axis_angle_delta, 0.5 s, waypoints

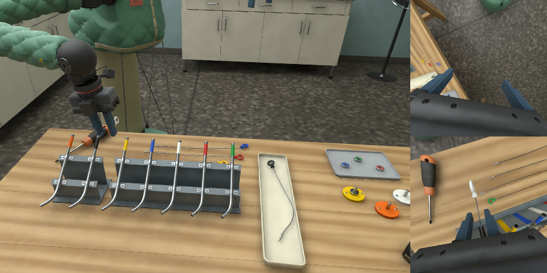R 715 -667 112, 12 13 -98, 86 48 18, 26. L 813 -66 384, 0 0 -100, 0 100 0, 110. Camera 1365 -1078 568, -51 67 -54, 79 62 2

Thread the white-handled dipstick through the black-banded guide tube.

right position: -1.0 2.7 -1.1; rotation: -0.82 -0.47 -0.32 14.4; gripper: 2.7
left position: 0.0 0.0 0.0
